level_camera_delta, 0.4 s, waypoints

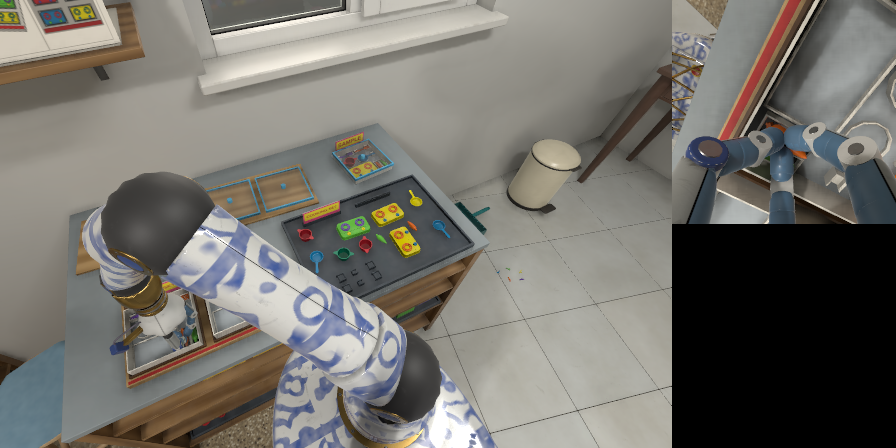R -353 734 241, 2 100 -9, -42 9 90, 3, tips 0 -8 145, 9 4 145, -10 4 145. Base. Camera 782, 0 79 61, 100 0 0

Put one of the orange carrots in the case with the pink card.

R500502499500500500509t500494501i504503501m498504501
